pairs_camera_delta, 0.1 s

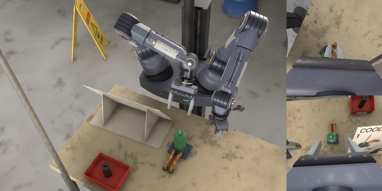R 163 62 1484, -17 93 33, -89 -29 36, 87. L 333 161 1469, 9 66 75, 8 74 -67, 15. Base. Camera 2247, -9 -66 -75

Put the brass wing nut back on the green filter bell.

R: position x=-46 y=-23 z=-6 rotation rx=-1.1 ry=+0.2 rz=+1.3 grip=+13 | L: position x=-46 y=-5 z=+10 rotation rx=+0.0 ry=+0.0 rz=+0.1 grip=-15 | base forward=+0 left=+0 turn_left=+0.0
